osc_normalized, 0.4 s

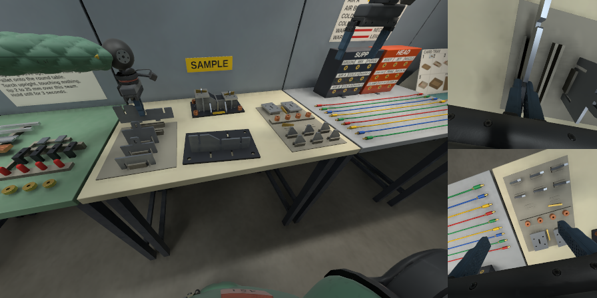R 644 -534 290, 0 0 -100, 0 100 0, 110. L 762 238 82, 0 0 -100, -100 -7 0, 6. Camera 145 -14 389, 73 -12 -67, -16 -99 0

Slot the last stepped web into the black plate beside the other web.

[-0.002, -0.005, -0.001, 0.000, 0.000, 0.000, -1.00, -0.212, -0.481, 0.099, 0.005, 0.002, -0.037, 1.00]
